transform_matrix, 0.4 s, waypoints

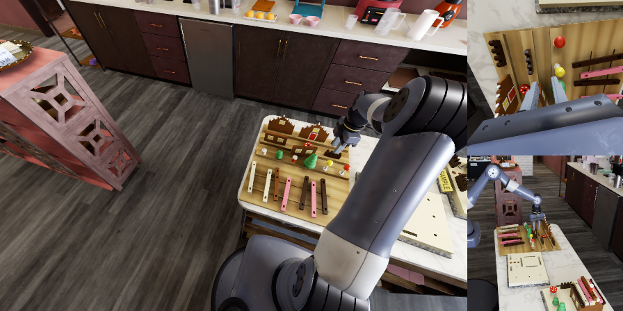R 592 -41 145, 0 0 -100, -97 -25 0, 28. Base. Camera 9 180 752, 53 21 -82, 37 -93 0
matrix: 0.252 -0.968 -0.003 0.592 -0.968 -0.252 0.000 -0.041 -0.001 0.003 -1.000 0.145; gripper: 0.028
base: 0.000 0.000 0.000

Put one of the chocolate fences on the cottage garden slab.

matrix: 0.050 -0.999 -0.001 0.635 -0.999 -0.050 -0.003 -0.063 0.003 0.001 -1.000 0.095
